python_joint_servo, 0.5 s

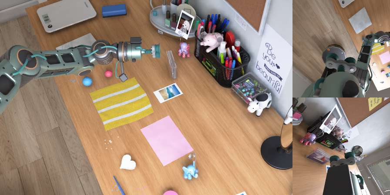R joints 80 -14 -41 47 57 -22 -6, 713 -482 870, 31 -95 -1, -32 -12 94, 40. L joints 144 -15 39 67 42 -72 -1, 556 -32 1124, 0 0 -100, 0 -100 0, 40. Torso joints 605. Camera -65 -769 1707, 55 25 -79, 33 -94 -7
right.servo_j([1.396, -0.238, -0.719, 0.812, 0.997, -0.384, -0.100])
right.gripper.move(0.040)
left.servo_j([2.519, -0.260, 0.676, 1.164, 0.729, -1.263, -0.012])
left.gripper.move(0.040)
torso.move(0.605)

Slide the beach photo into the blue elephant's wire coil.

right.servo_j([1.374, -0.162, -0.721, 0.558, 1.061, -0.710, -0.026])
left.servo_j([2.520, -0.259, 0.677, 1.165, 0.729, -1.262, -0.012])
